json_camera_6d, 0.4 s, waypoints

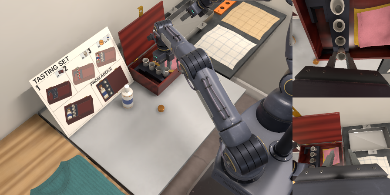R 189 -384 1430, -45 20 87, 65 -60 47, 45. L 94 -134 1437, 9 70 71, 75 -52 41, 30. Base. Camera 1149, 1 -61 -80
{"right": {"position": [0.189, -0.384, 1.430], "rotation": [-0.620, -0.772, -0.140, 0.646, -0.604, 0.468], "gripper": 0.045}, "left": {"position": [0.094, -0.134, 1.437], "rotation": [-0.651, -0.499, 0.572, 0.754, -0.516, 0.408], "gripper": 0.030}, "base": [0.000, 0.000, 0.000]}

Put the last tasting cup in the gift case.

{"right": {"position": [0.189, -0.385, 1.430], "rotation": [-0.620, -0.772, -0.140, 0.645, -0.604, 0.468], "gripper": 0.045}, "left": {"position": [0.093, -0.130, 1.442], "rotation": [-0.652, -0.501, 0.569, 0.753, -0.517, 0.407], "gripper": 0.026}, "base": [0.000, 0.000, 0.000]}
